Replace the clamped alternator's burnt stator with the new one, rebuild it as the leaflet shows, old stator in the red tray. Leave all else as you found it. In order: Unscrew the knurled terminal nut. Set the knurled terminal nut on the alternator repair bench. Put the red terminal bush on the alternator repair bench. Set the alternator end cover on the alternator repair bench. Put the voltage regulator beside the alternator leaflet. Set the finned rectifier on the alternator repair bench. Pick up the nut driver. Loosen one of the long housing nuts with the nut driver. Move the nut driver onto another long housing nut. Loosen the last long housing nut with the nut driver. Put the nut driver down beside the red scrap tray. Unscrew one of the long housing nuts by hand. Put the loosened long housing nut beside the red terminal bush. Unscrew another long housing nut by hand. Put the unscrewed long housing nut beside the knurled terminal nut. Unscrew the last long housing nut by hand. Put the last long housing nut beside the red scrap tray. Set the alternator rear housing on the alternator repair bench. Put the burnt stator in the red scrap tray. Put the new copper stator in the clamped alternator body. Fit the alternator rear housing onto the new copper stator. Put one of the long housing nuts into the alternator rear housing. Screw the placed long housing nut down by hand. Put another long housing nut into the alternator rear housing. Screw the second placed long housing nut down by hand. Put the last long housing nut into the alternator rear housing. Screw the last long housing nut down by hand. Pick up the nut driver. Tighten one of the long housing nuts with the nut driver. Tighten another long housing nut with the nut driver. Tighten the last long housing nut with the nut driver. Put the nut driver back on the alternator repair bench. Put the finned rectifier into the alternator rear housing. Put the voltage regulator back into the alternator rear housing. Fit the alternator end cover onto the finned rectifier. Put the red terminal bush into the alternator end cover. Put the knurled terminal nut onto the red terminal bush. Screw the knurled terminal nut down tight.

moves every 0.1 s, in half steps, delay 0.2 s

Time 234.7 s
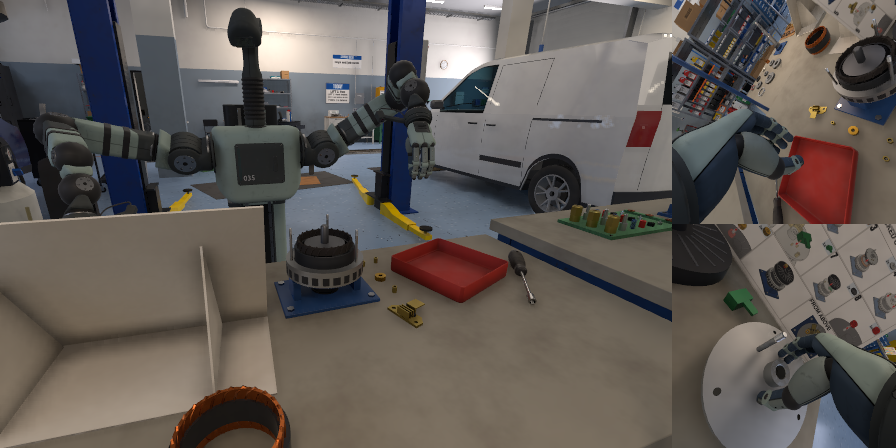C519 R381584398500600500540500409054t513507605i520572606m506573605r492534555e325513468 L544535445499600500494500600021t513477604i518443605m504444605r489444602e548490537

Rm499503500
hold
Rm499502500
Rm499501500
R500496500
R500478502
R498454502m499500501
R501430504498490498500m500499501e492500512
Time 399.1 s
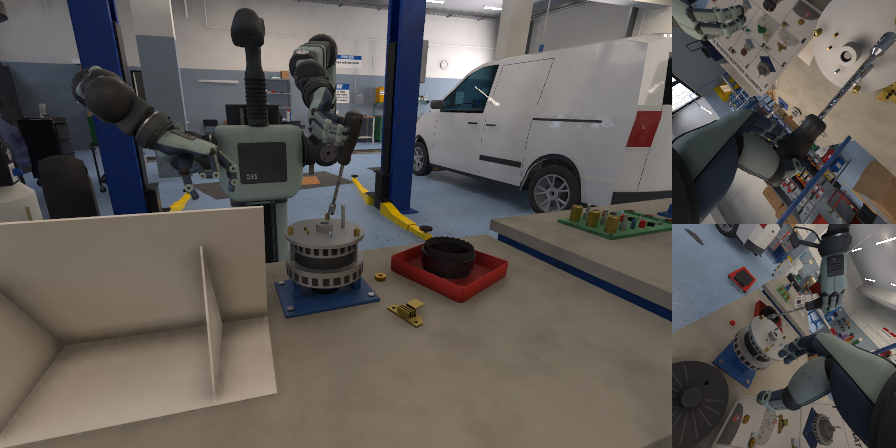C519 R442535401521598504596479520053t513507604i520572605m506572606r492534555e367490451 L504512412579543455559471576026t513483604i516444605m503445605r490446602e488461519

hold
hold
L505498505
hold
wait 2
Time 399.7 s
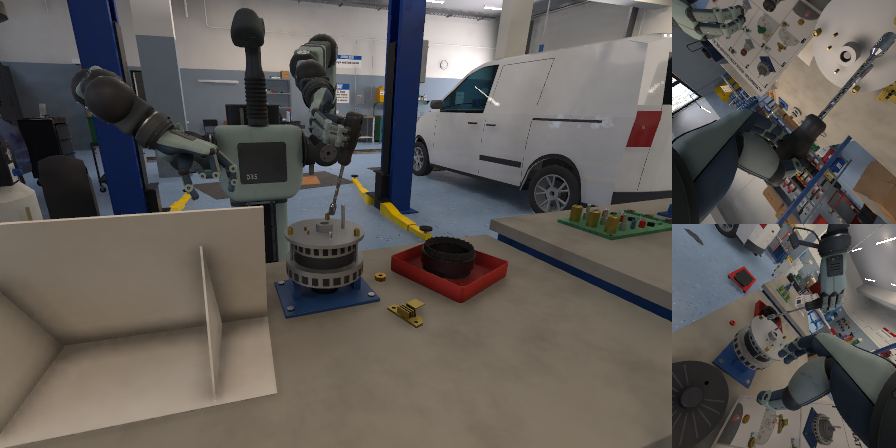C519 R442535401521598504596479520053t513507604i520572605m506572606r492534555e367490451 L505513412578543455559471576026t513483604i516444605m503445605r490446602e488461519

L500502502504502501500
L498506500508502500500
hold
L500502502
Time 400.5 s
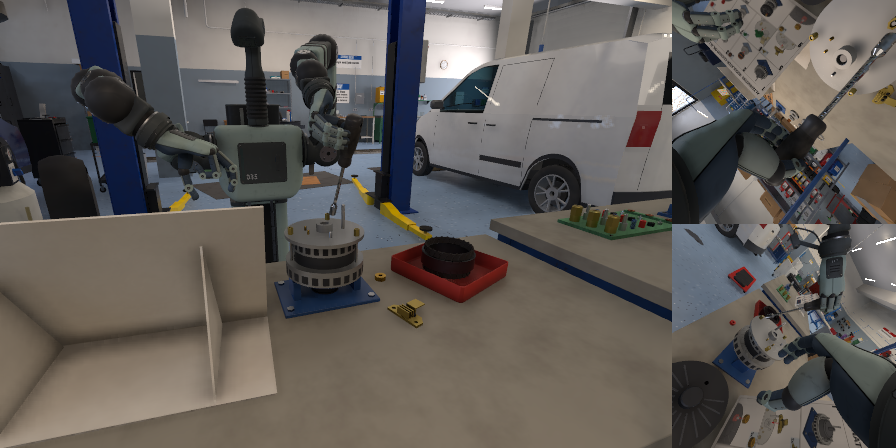C519 R442535401521598504596479520053t513507604i520572605m506572606r492534555e367490451 L504514412578544456560469574026t512483604i516444605m503445605r490446602e489461518

L497508505
L499506504
L499504506500496500500
L499504506503486495500
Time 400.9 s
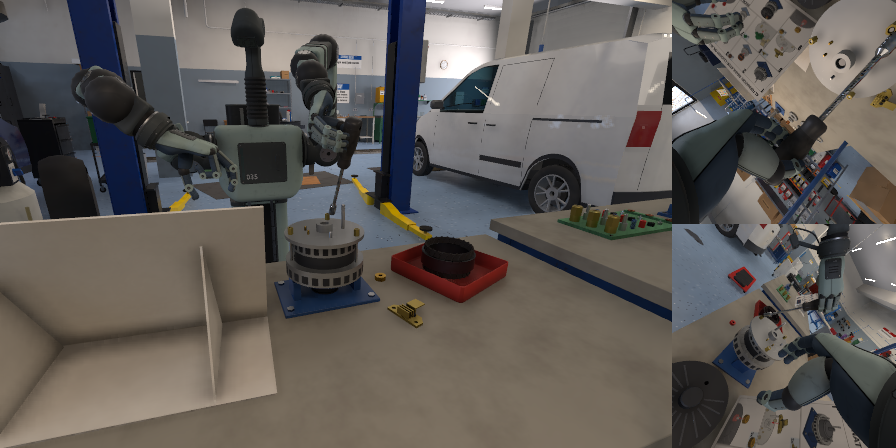C519 R442535401521598504596479520053t513507604i520572605m506572606r492534555e367490451 L504515412577546456560469574026t511483604i517445605m503445605r490446602e489461518

L497504507507480493500e472512475
L496504511501508504500t502466487i500520492r500505498
L497502515495536515500e594492532
L502502518499510504500
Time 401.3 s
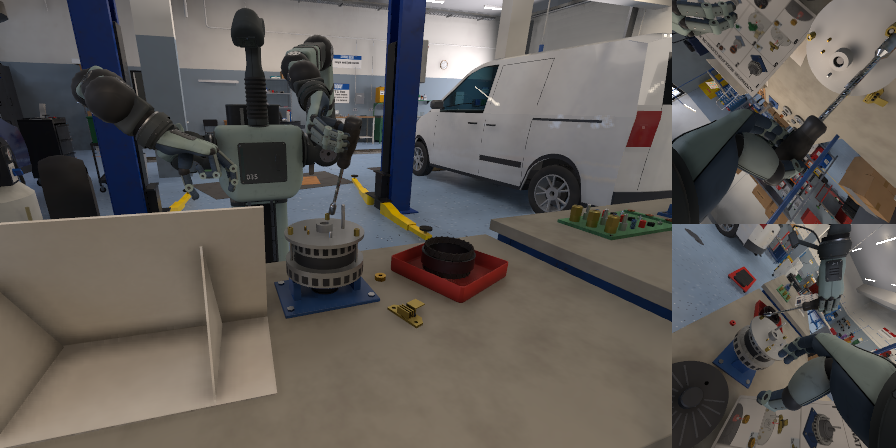C519 R442535401521598504596479520053t513507604i520572605m506572606r492534555e367490451 L503515412582544463553466578026t511483604i517445605m503445605r490446602e485462515

L500506512508472490500e453510469
L487506509505492497500e502506487
L488504511496528511500
L502508512501508504500
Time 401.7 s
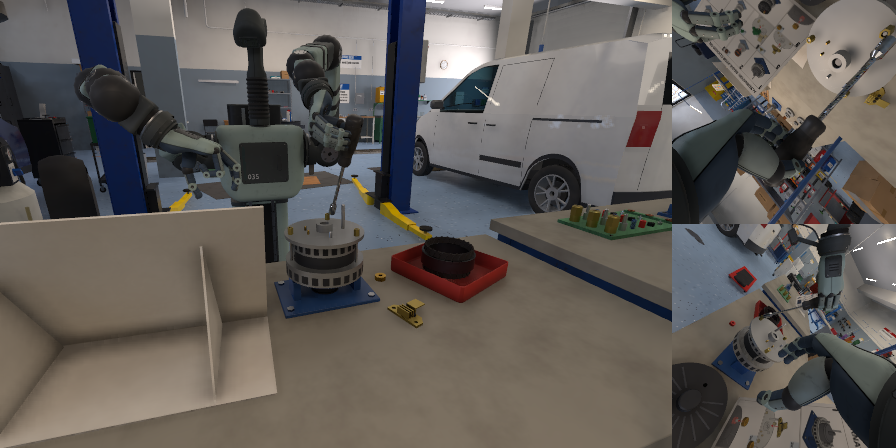C519 R443535401521598504596479520053t513507604i520572605m506572606r492534555e367490451 L504514414581545462554467577026t511483604i517445605m503445605r489446602e490461517

L508510509510470490500
L493508504509480492500
L489508504500510502500
L500508510499516506500t503466487r500503499
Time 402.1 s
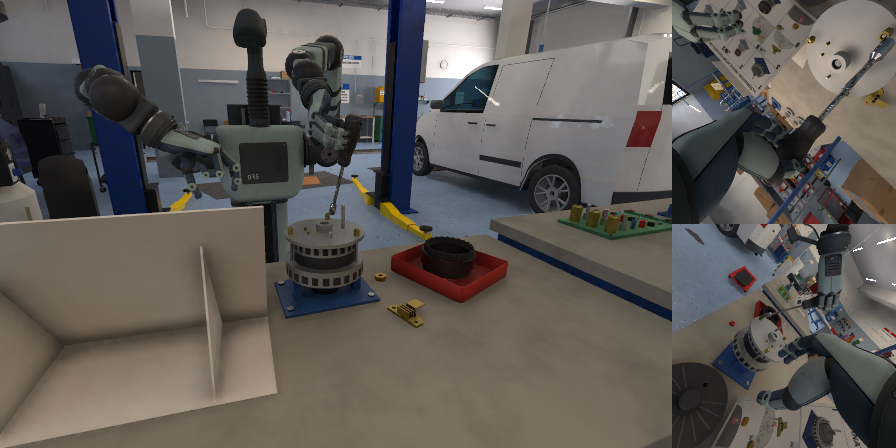C519 R443534401521598504596479520053t513507604i520572605m506572606r492534555e367490451 L504514415580545461555468577026t511483604i517444605m503445605r489446602e491462517

L506508511
hold
hold
L500502498
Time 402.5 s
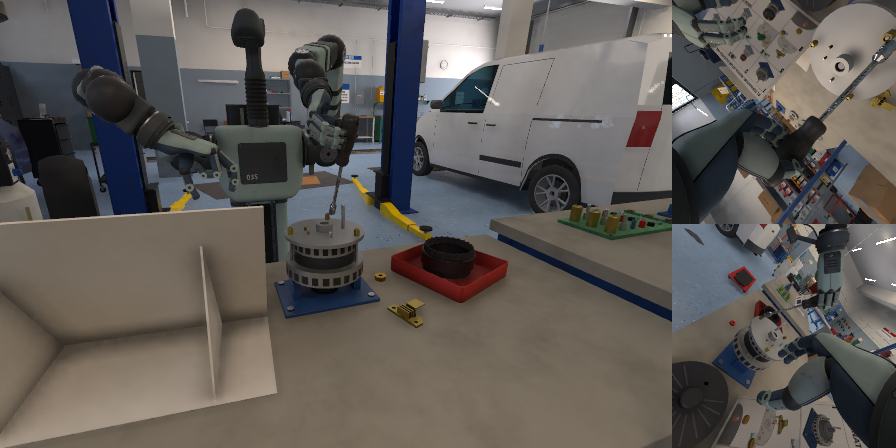C519 R443535401521598504596479520053t513507604i520572605m506572606r492534555e367490451 L503514415578546457559470575026t511483604i517445605m503445605r488446602e494461519

L505496493
L510496490
L510496488
L507498493
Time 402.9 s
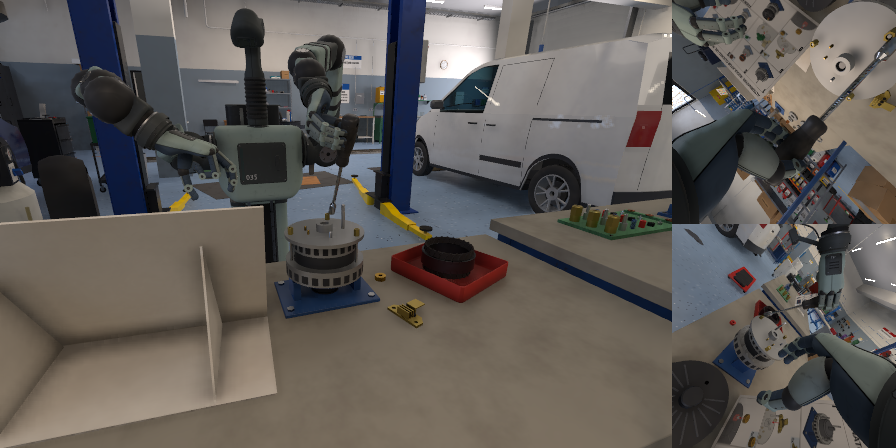C519 R442535401521598504596479520053t513507604i520572605m506572606r492534555e367490451 L503514413578546457560469574026t512483604i517445605m503445605r489446602e494462518

hold
hold
hold
L501498504498500500500
L500500502496500501500
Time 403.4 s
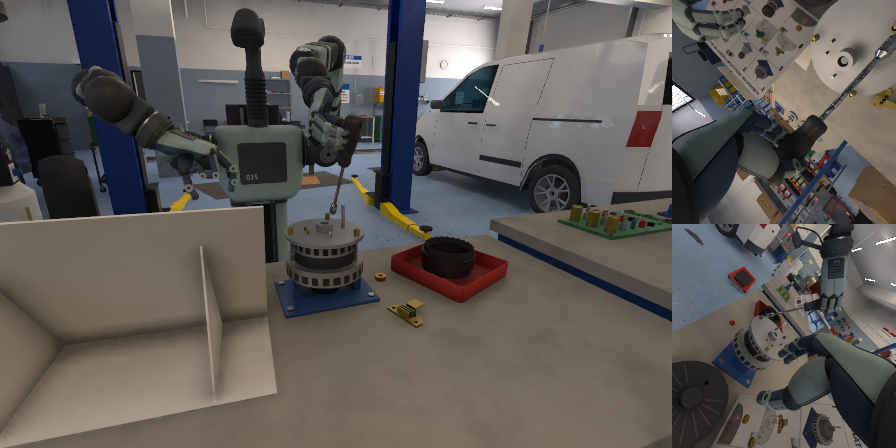C519 R442535401521598504596479520053t513507604i520572605m506572606r492534555e367490451 L504514411578547457560469574026t512483604i517445605m503445605r489446602e494462516

hold
hold
hold
L499504506498500500500
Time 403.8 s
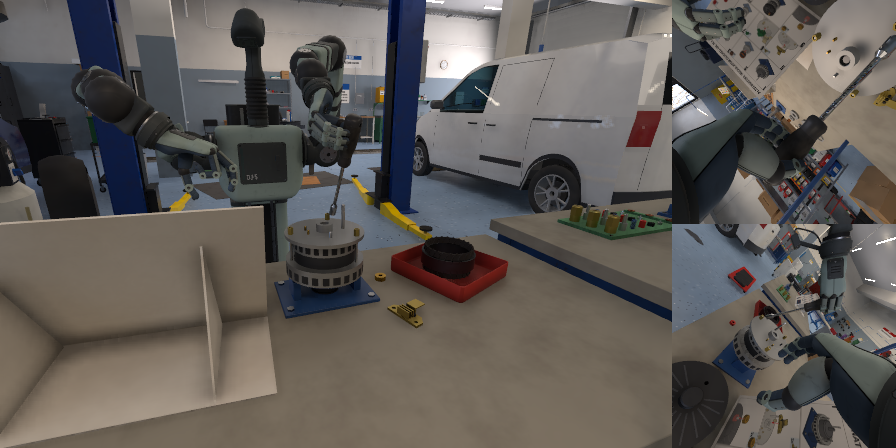C519 R442535401521598504596479520053t513507604i520572605m506572606r492534555e367490451 L504514411577546456560470574026t512483604i517445605m503445605r489446602e494462516

L498510509496498501500
L496508509
L497504507500498498500
L499502504503486493500
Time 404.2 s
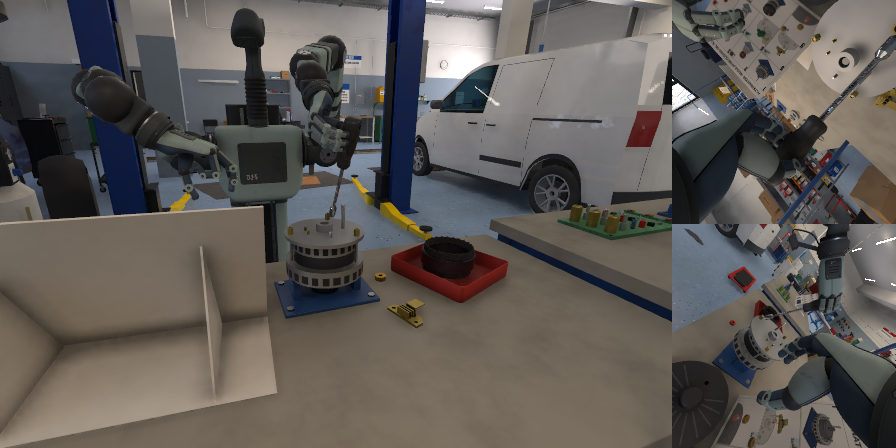C519 R442535401521598504596479520053t513507604i520572605m506572606r492534555e367490451 L504515412577546456559471575026t512483604i517445605m503445605r489446602e494462516

L499502504504480491500
L496498509499508504500
L497494515493536516500
L503494516497510505500
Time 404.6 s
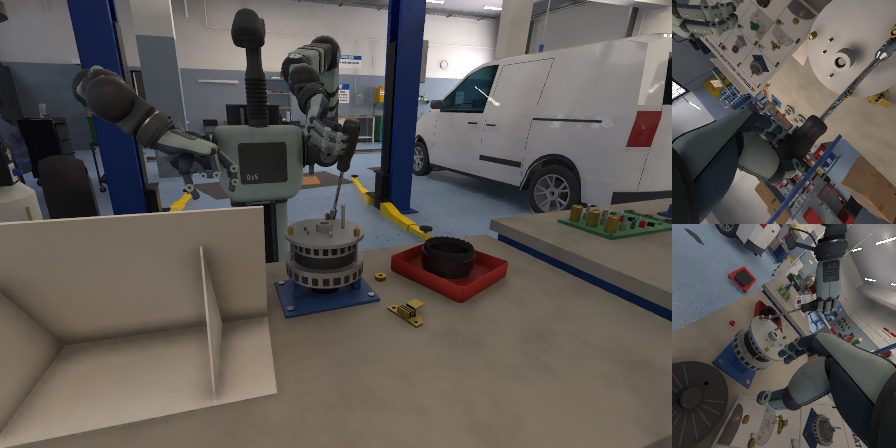C519 R442535401521598504596479520053t513507604i520572605m506572606r492534555e367490451 L504516412582543463552468579026t512483604i517445605m503445605r489446602e489463514

L502498510506472489500
L489498504503492495500
L487496507494528511500
L502496510497508505500e526498507
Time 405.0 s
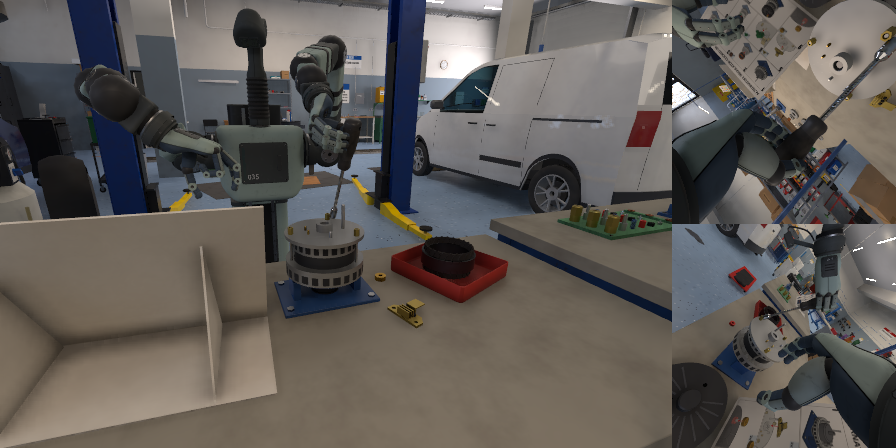C519 R443534401520598504596479520053t513507604i520572605m506572606r492534555e367490451 L504515414578545456559471576026t512483604i517445605m503445605r489446602e490462517

L509500506506470489500
L496500499504478491500t504466487m500509496
L488498500499508504500
L499496506495516507500
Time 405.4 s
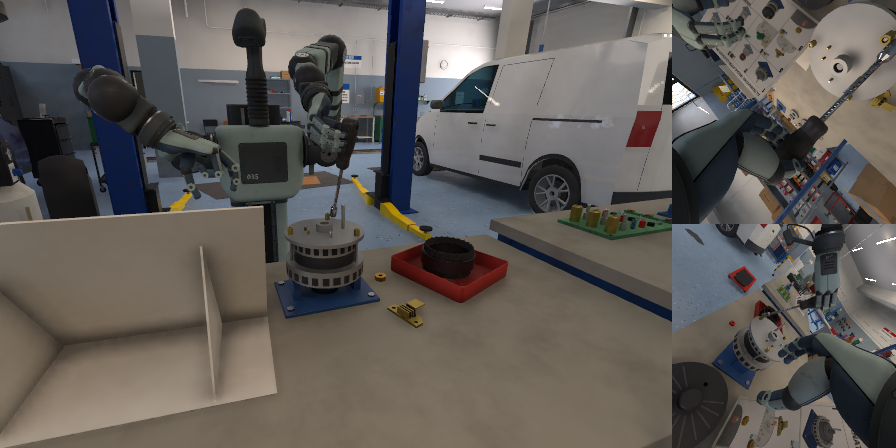C519 R443534401521598504596479520053t513507604i520572605m506572606r492534555e367490451 L504515415581544460555469578026t512483604i517445605m503445605r489446602e491461517

hold
hold
L498500500500500502500
L498498498
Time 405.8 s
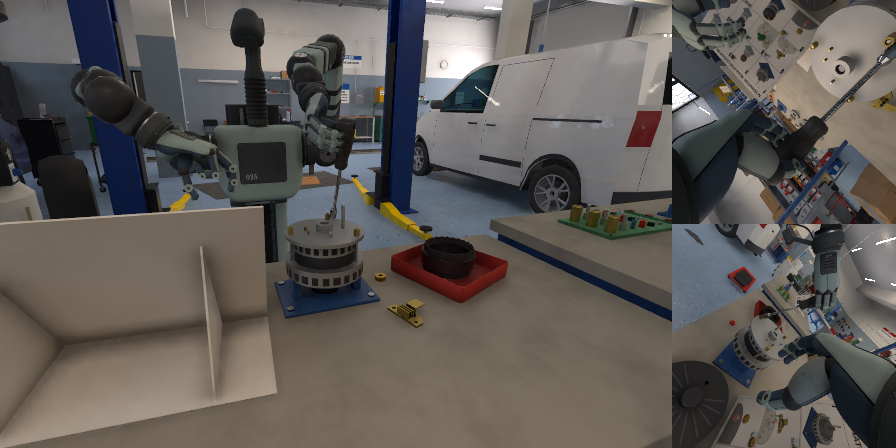C519 R442535401521598504596479520053t513507604i520572605m506572606r492534555e367490451 L502515415578545456559471575026t512483604i517445605m503445605r489446601e494461519

L503492495
L509486492
L510490488
L508496488
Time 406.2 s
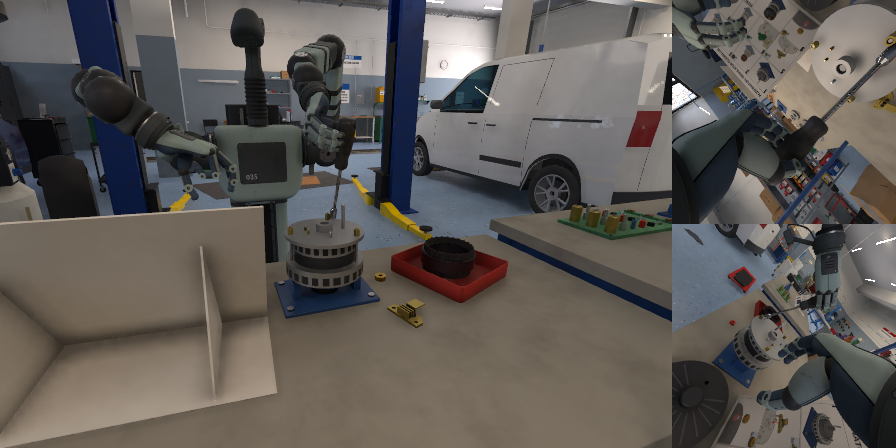C519 R442535401521598504596479520053t513507604i520572605m506572606r492534555e367490451 L502515414578545456559471575026t512483604i517445605m503445605r489446601e494461519

L505500493
hold
hold
hold
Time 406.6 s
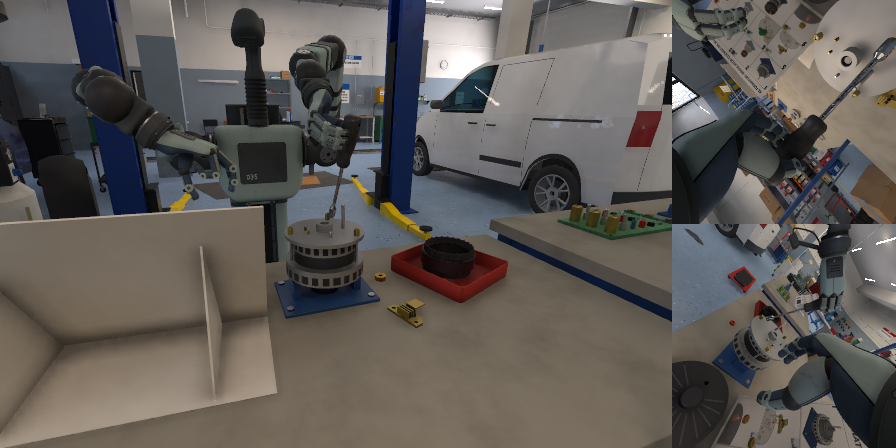C519 R442535401521598504596479520053t513507604i520572605m506572606r492534555e367490451 L504514411577545456559472575026t513483605i517445605m503445605r489446601e494462517

L503498504
hold
L500496502504500501500
L501494504507500505500
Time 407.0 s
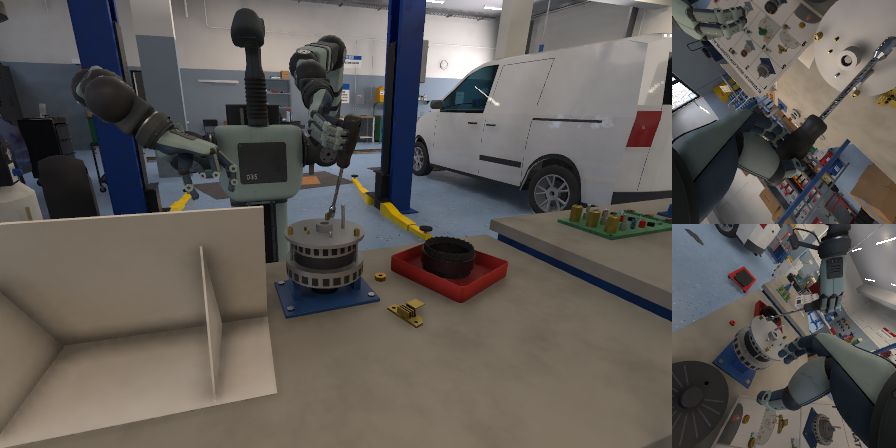C519 R442535401521598504596479520053t513507604i520572605m506572606r492534555e367490451 L504514411578545456559472575026t513483605i517445605m503445605r489446601e494462517

L501496504507500503500
L501498504
hold
hold
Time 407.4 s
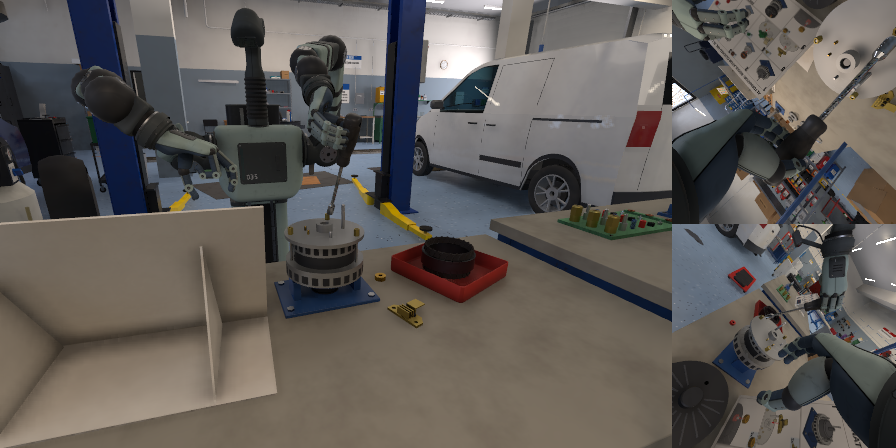C519 R442535401521598504596479520053t513507604i520572605m506572606r492534555e367490451 L504513411577548458560470574026t513483605i517445605m503445605r489446601e494462516

L499504506t501466487i500521492m500509497r501502500
L499508506
L499506506
L499504506500498500500i498519493m501509497r501504499
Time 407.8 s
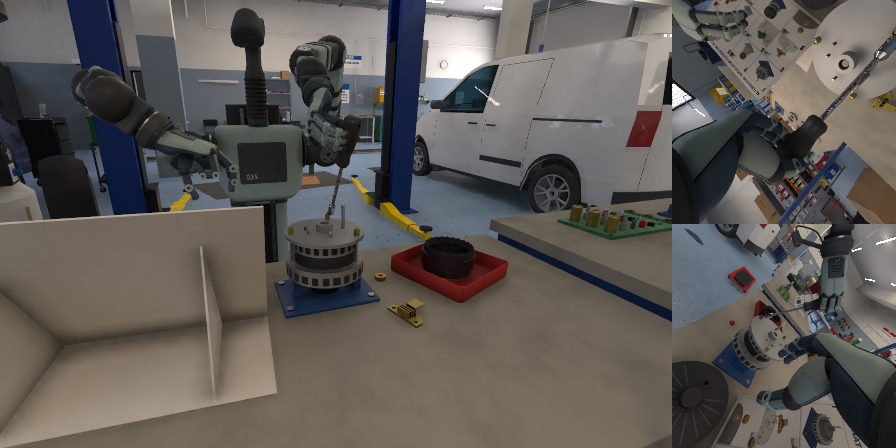C519 R442535401521598504596479520053t513507604i520572605m506572606r492534555e367490451 L504514412577548458560469574026t512483604i519445605m503445605r489445602e494462516

L499502504503486495500
L497500505505480493500
L496498509498508502500
L499496515491536514500
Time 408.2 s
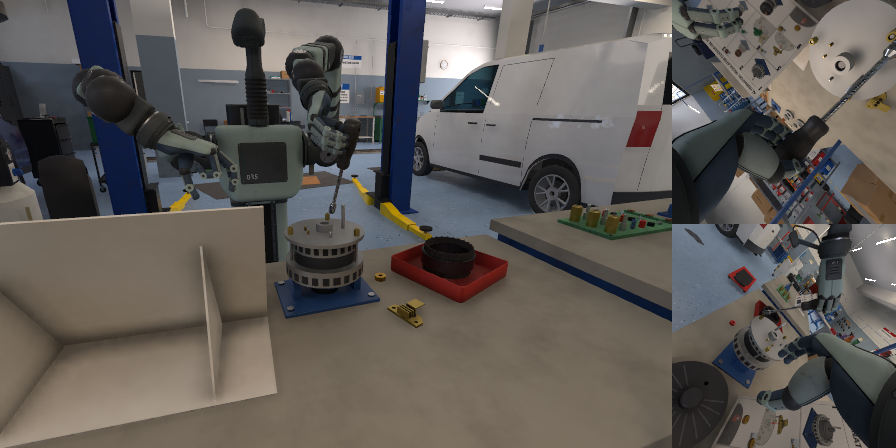C519 R442535401521598504596479520053t513507604i520572605m506572606r492534555e367490451 L504515412579547461556468576026t512483604i520445606m503445605r490445602e492462515

L503496516497510505500t504466487
L502498510506472491500
L489496504502492498500
L487496507494528511500
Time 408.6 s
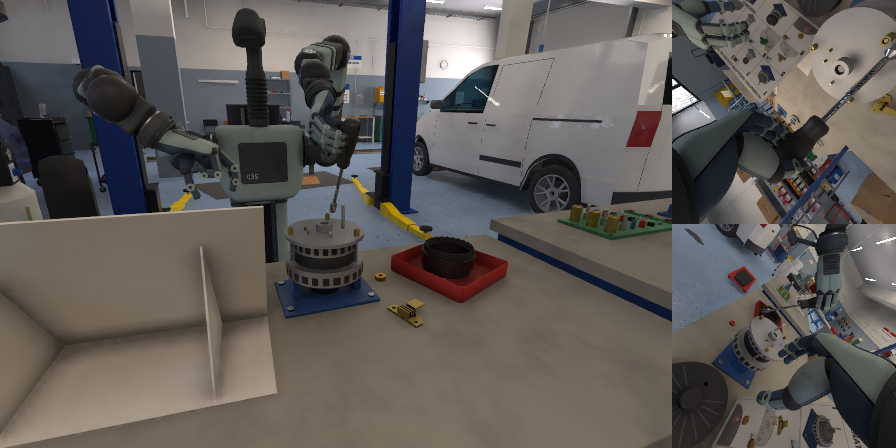C519 R443534401520598504596479520053t513507604i520572605m506572606r492534555e367490451 L504515414577548458560470574026t512483604i520445606m503445605r490445602e496461519

L502498510498508502500e524500507
L509500506506470489500
L496500499504478491500
L490496500498508502500
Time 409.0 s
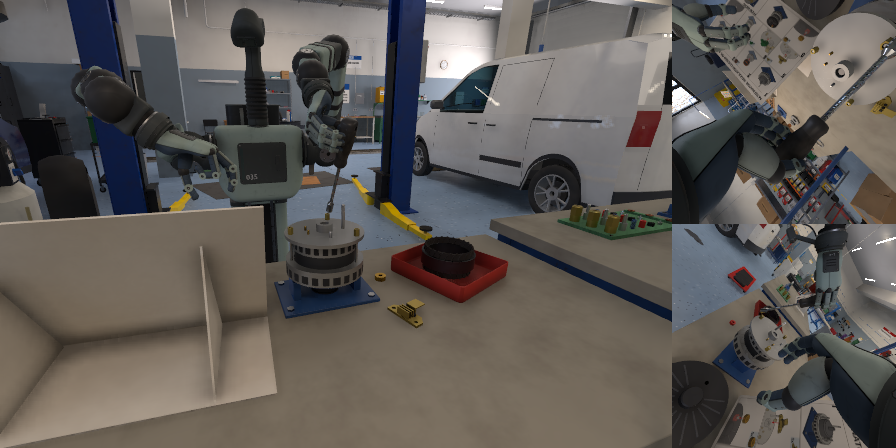C519 R442535401521598504596479520053t513507604i520572605m506572606r492534555e366490451 L502515415575549455563471572026t512483604i520445606m503445605r490445602e496461519

L501496506495516507500
hold
hold
hold
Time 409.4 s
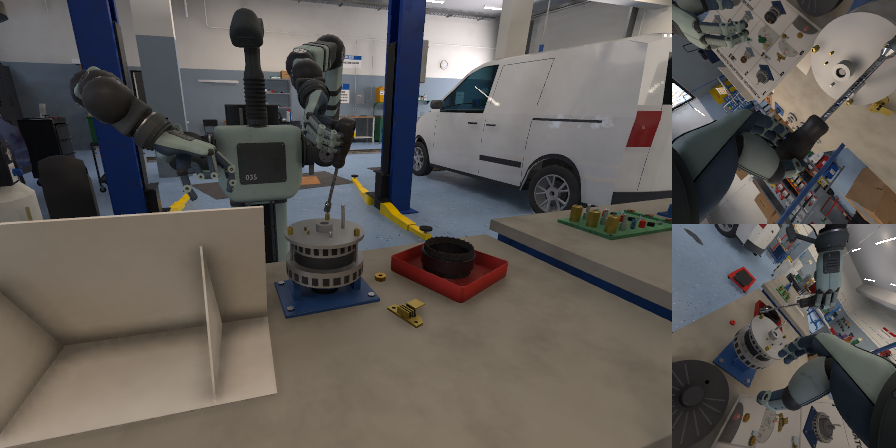C519 R442535401521598504596479520053t513507604i520572605m506572606r492534555e367490451 L502515415577548458560470574026t513483604i520445606m503445605r490445602e494461518

hold
Lt504466487i497520492r500505499
L499498504
L499498504
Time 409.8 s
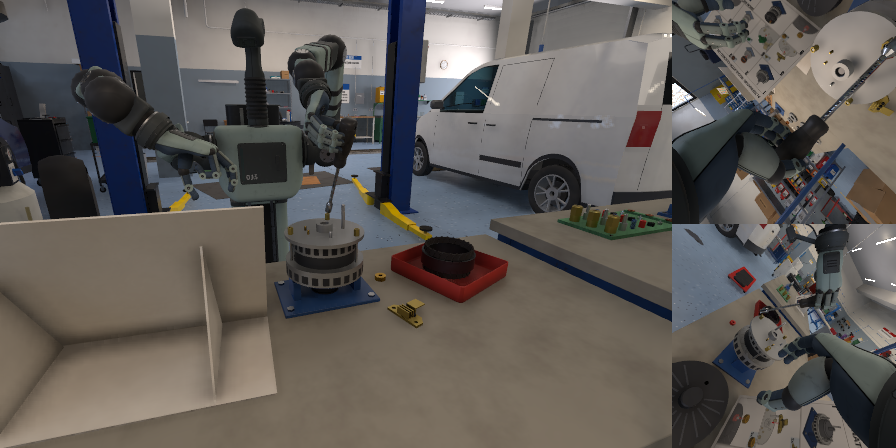C519 R442535401521598504596479520053t513507604i520572605m506572606r492534555e367490451 L502515415577548458560470574026t513483604i520445606m503445605r490445602e494461519

hold
L500498502
hold
hold
L501484504500500498500
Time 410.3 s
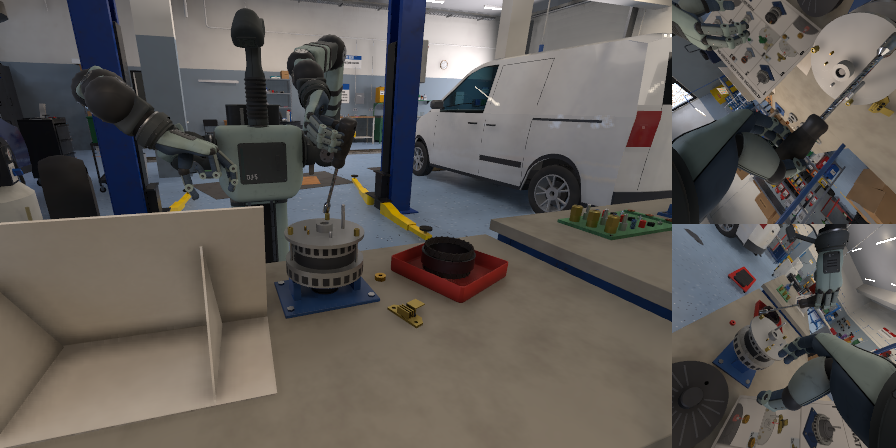C519 R442535401521598504596479520053t513507604i520572605m506572606r492534555e367490451 L502515415577548458560470574026t514483605i520445606m503445605r490446602e494461519

L498470502500502492500
L493470504500504482500
L488484502500506471500
L486492501497506468500e467502490
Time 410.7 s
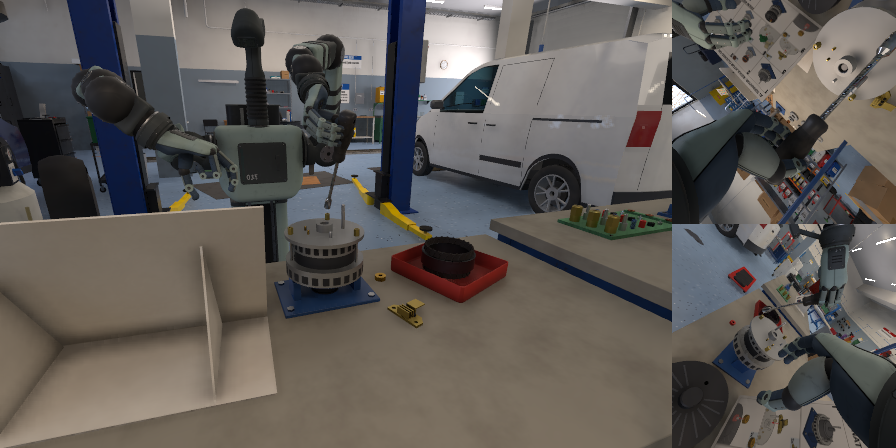C519 R442535401521598504596479520053t513507604i520572605m506572606r492534555e367490451 L501511415578545457559468574026t514483605i520445606m503445605r490446602e493461519

L484496501495506466500e477504486
L478500501495506466500e476506482
L467504499495506466500e471510477
L446512495495506476500e471516467
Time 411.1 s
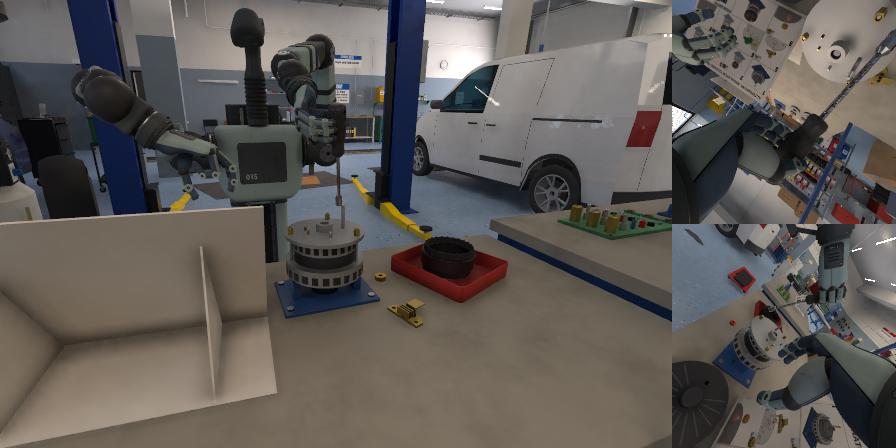C519 R442535401521598504596479520053t513507604i520572605m506572606r492534555e367490451 L498509414584525452554456572026t514483605i520445606m503445605r490446602e486461519

L431520494497504486500i497521491r500505498e473522459
L438518494499500494500e481520459
L456514497e491518465
L480506500e498510480
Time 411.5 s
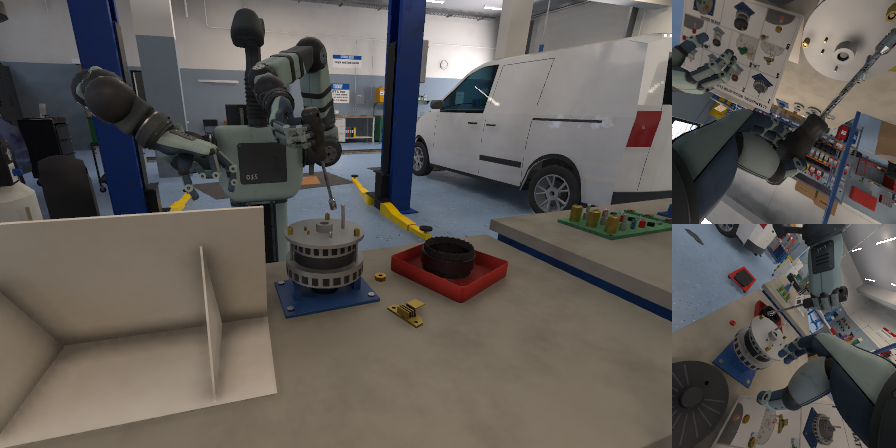C519 R442535401521598504596479520053t513507604i520572605m506572606r492534555e367490451 L486511412585510449549450571026t514484605i520445605m503445605r490446602e480464513

hold
hold
hold
hold
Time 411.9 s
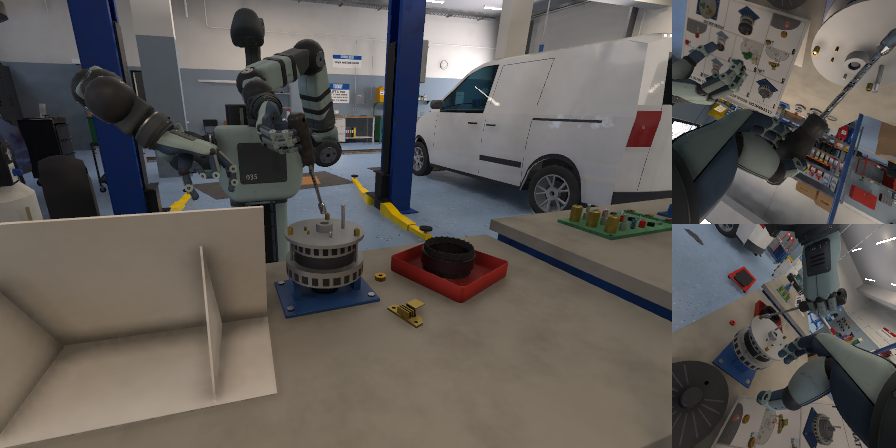C519 R442535401521598504596479520053t513507604i520572605m506572606r492534555e367490451 L482513412586510449548450572026t514484605i521445605m503446605r490446602e479466509

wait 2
L503498504
L505498503
hold
L503498504
hold
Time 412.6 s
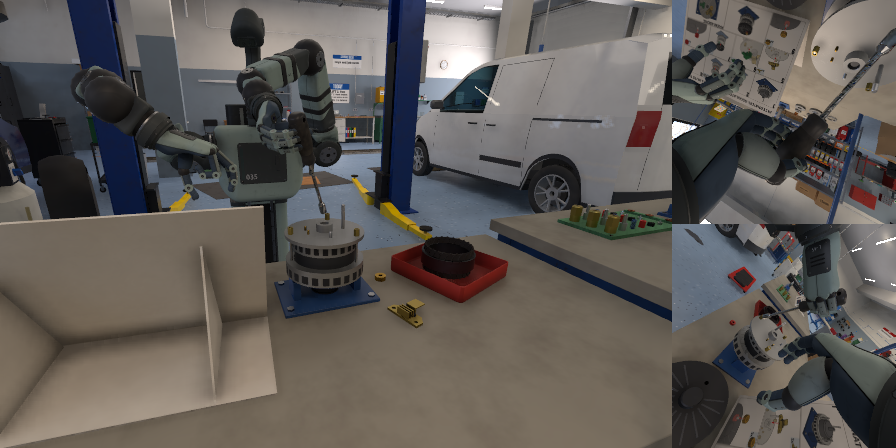C519 R442535401521598504596479520053t513507604i520572605m506572606r492534555e367490451 L482513412586510449548450572026t514484605i521445605m503446605r490446602e479466509

hold
L501506506499502496500
L502512510499504494500e508504490
L502510510e514506487
L503506505500498498500t502465487i496522490e511508483
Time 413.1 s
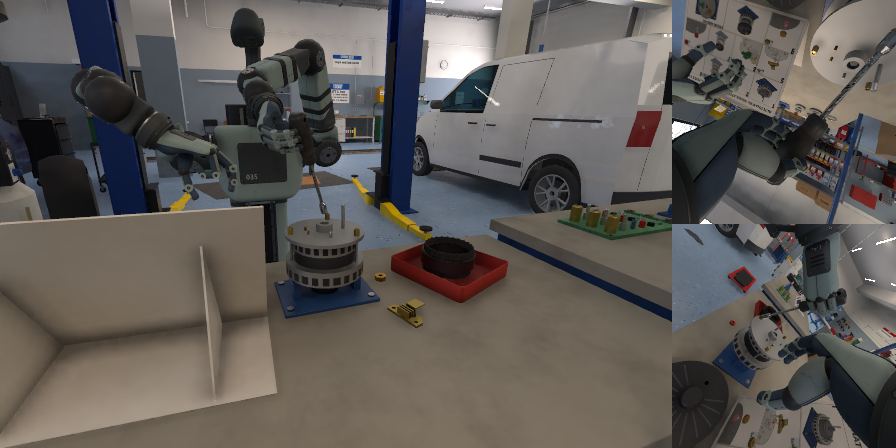C519 R442535401521598504596479520053t513507604i520572605m506572606r492534555e367490451 L483513412585509449548449572026t514484605i521445605m503446605r490446602e479466509

L503502504497486495500e484518471
L503502504494480493500e473524467
L504500509503508504500i499521491r501504499
L507496515509536514500
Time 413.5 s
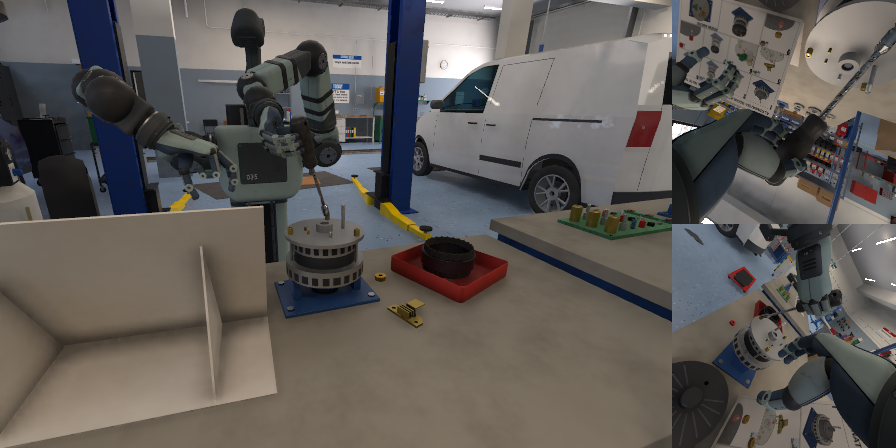C519 R442535401521598504596479520053t513507604i520572605m506572606r492534555e367490451 L483515413587506451544449573025t513484605i518445605m503446605r490447602e480467506

L513496516501510504500e536492507
L510498510492472489500e454524463
L497502507499492496500t501465487i495522491e499512478
L498502509510528510500
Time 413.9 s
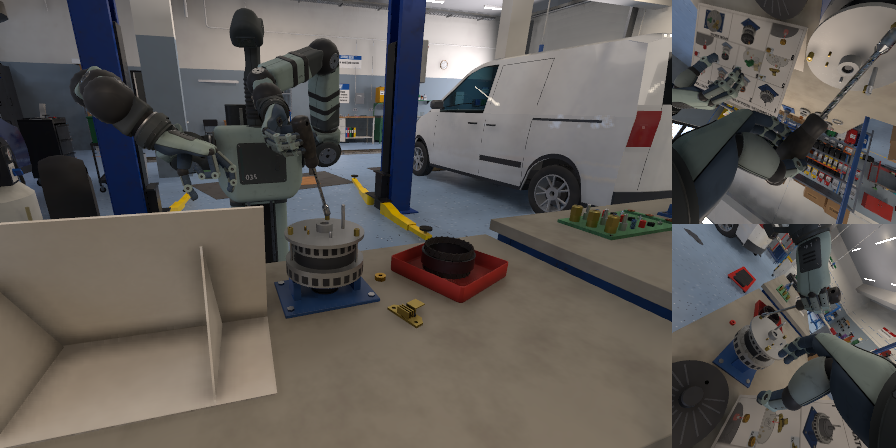C519 R443535401521598504596479520053t513507604i520572605m506572606r492534555e367490451 L484514414583509445551450570026t514484605i522445605m503446605r490447602e488466507

L510500510503506504500
L511498506492468489500i501520492
L494500501494478491500
L488502500502510502500
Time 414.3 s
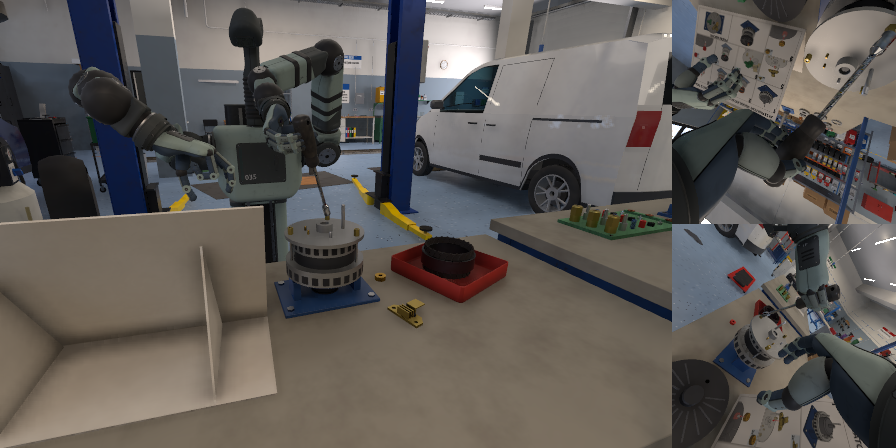C519 R441535400521598504596478519053t513507604i520572605m506572606r492534555e367490451 L484514415582511443554449567025t513484605i515445605m503446605r490447602e491466506

L501498506503516505500
hold
L503498505498502502500
hold
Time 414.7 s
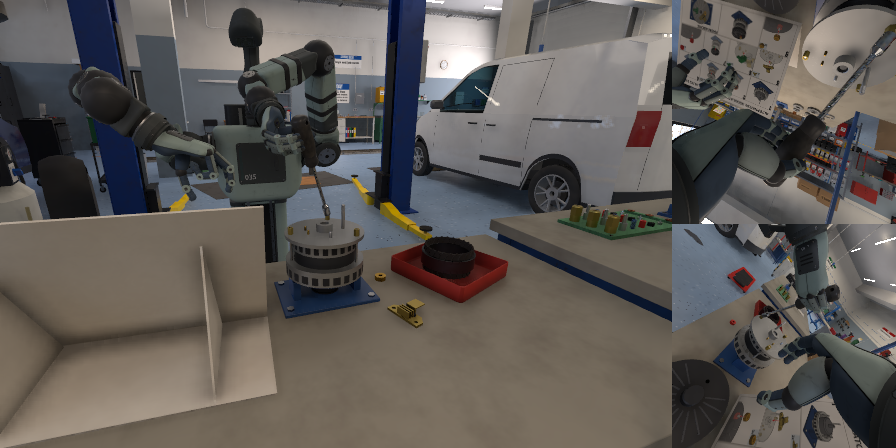C519 R441535400521598504596478520053t513507604i520572605m506572606r492534555e367490451 L483514415586507449547448572026t513484605i515445605m503446605r490447602e488467506

hold
L512492518494512509500
L523486534486518519500
L529486541475490515500
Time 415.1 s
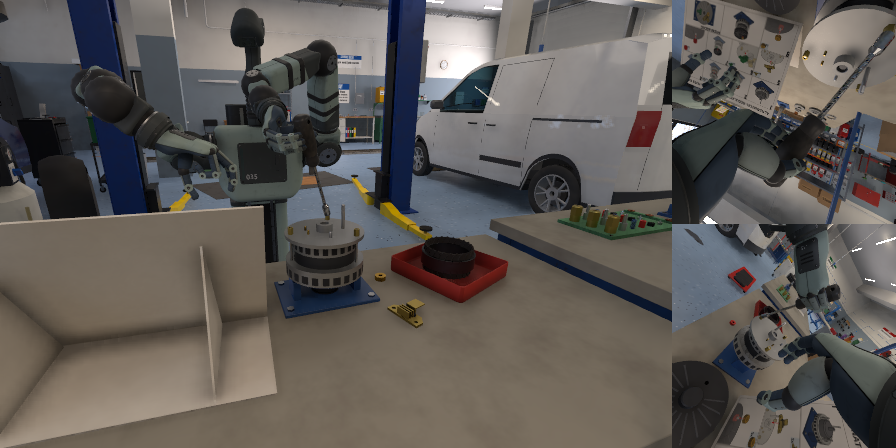C519 R442535401521598504596479520053t513507604i520572605m506572606r492534555e367490451 L484514415585508448548449571026t513484605i515445605m503446605r490447602e488467506

L526490536469464506500
L515496532475490509500e504498507
L515496532485532515500
L526498536483514516500
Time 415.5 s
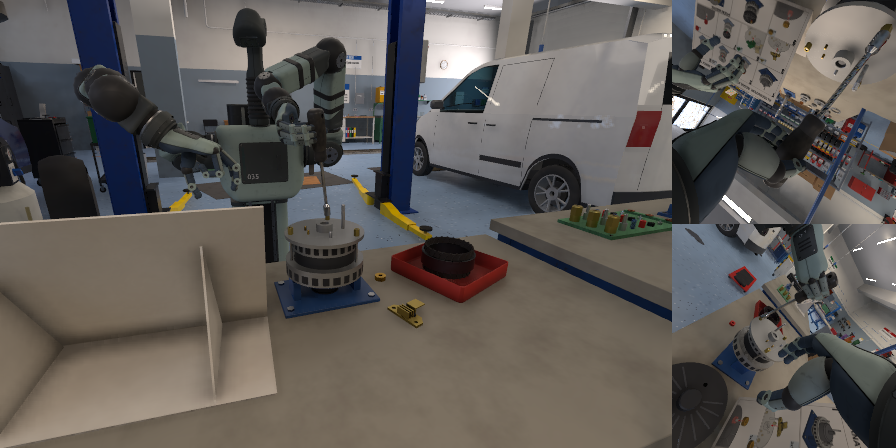C519 R443534401521598504596479520053t513507604i520572605m506572606r492534555e367490451 L490512422587507451548466581025t513483605i515445605m503446605r490447602e491464511

L527498531478468513500
L511498522481480508500e442492496
L500496518485522507500t501465487i502521492r500504499
L508496517491524506500
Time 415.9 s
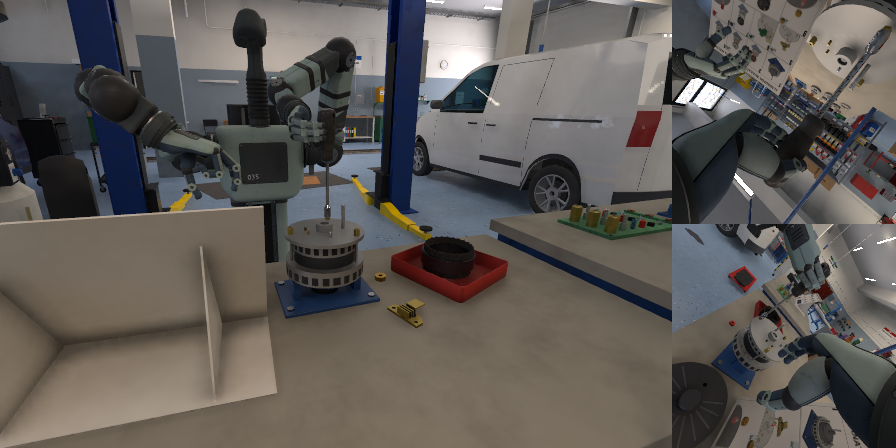C519 R444534401520598504596479520053t513507604i520572605m506572606r492534555e367490451 L494512429586509449552482584025t513483605i515445605m503446605r490447602e496463515

L512498508495498505500
L502500500498486500500
hold
L494498501
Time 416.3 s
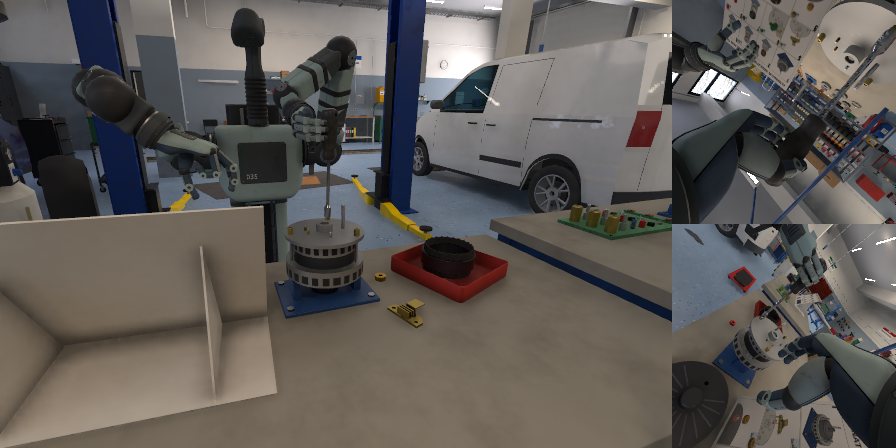C519 R443535401521598504596479520053t513507604i520572605m506572606r492534555e367490451 L495511431581508442558491581026t514484605i520445605m503446605r490447602e500462519

hold
hold
hold
hold
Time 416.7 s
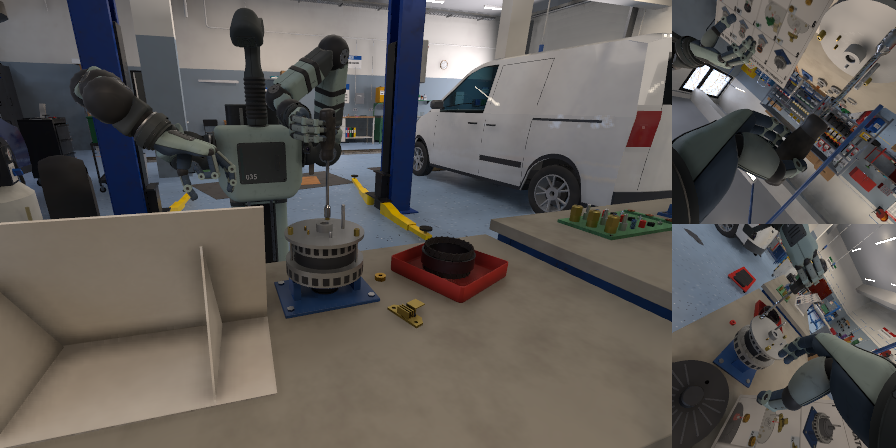C519 R442535400521598504596479520053t513507604i520572605m506572606r492534555e367490451 L493511430583508445555490583026t513484605i520445605m503446605r490446602e497462517

L501500504
hold
hold
L503498505502516500500
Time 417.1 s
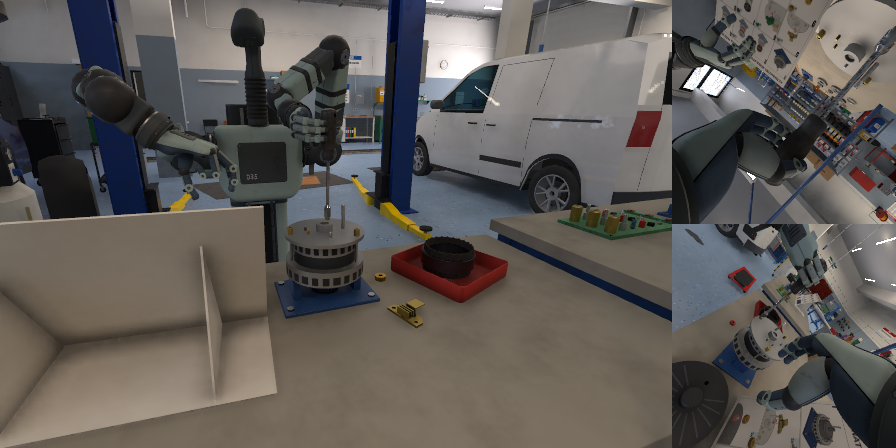C519 R442535401521598504596479520053t513507604i520572605m506572606r492534555e367490451 L494511430583508445555491583026t513484605i520445605m503446605r490447602e497462517

L503498505502530500500e599516516
L506500509500536500500e633536513
L506500509500536500500e645558511
L504500507500536500500e646576515
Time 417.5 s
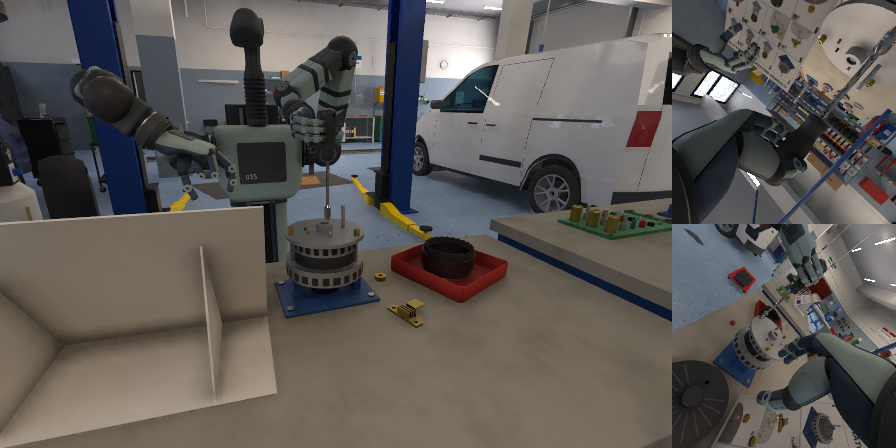C519 R442535401521598504596478520053t513507604i520572605m506572606r492534555e367490451 L494511430579508440561490579026t513484605i520445605m503446605r490447602e506463520

L503500505500536500500e634586526
L504500507500536500500
L504498507500536500500
L501498506500524498500i497522491m501509496r500505498
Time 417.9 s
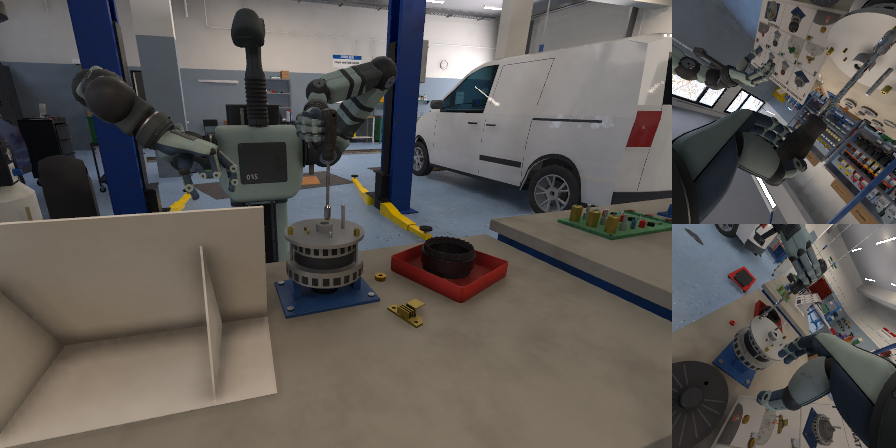C519 R442535401521598504596479520053t513507604i520572605m506572606r492534555e367490451 L494511431561508422579491561026t513484605i520445605m503446605r490447602e535476523

hold
hold
hold
L503502504502516500500t499465487i493522490m500507497r500504499
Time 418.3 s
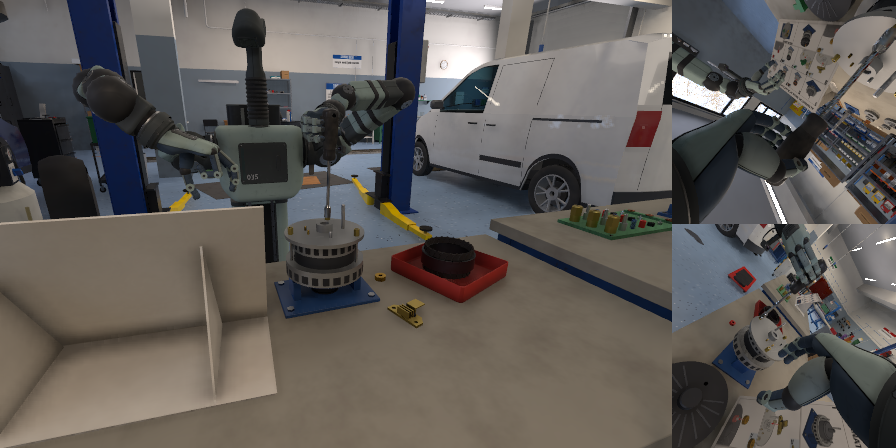C519 R443535401521598504596479520053t513507604i520572605m506572606r492534555e367490451 L494511431545508411589491545026t515484605i523445605m504446605r490447602e547488529

L505500505502530500500
L507500507500524500500
L505500505
Li493523489
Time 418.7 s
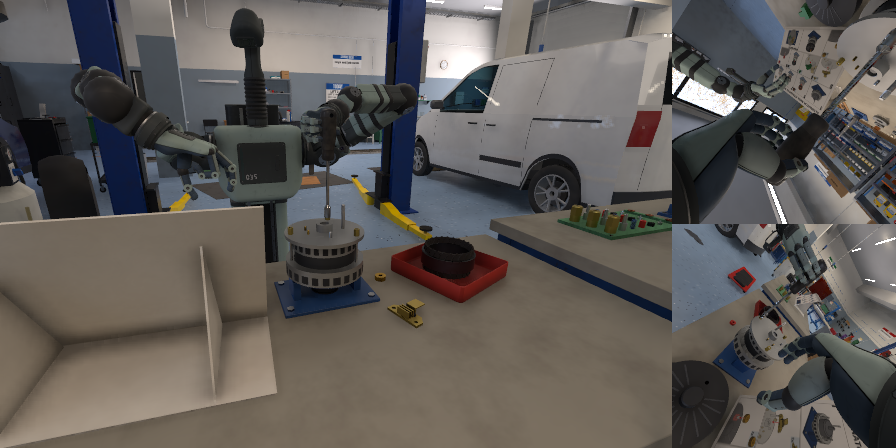C519 R442535401521598504596479520053t513507604i520572605m506572606r492534555e367490451 L493511431539508408592491538026t515484605i524446605m504446605r490447602e551494531

hold
L500500502502504498500
L503496504500516498500i498521491
L503496505500528500500
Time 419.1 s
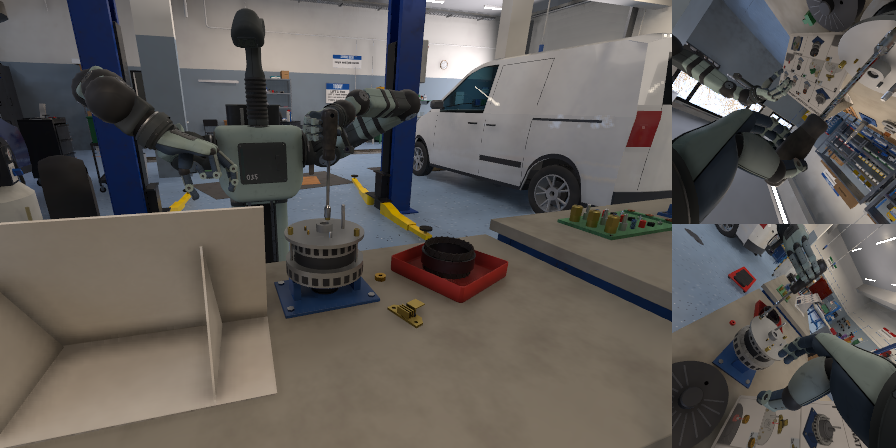C519 R442535401521598504596479520053t513507604i520572605m506572606r492534555e367490451 L494512431532508406594491532026t514484605i520446605m504446605r490447602e553496532

L503494505498522500500i501520492m501508497r501505498
L501492504498510500500i504518494
hold
Lt501465487i502520492m500508497
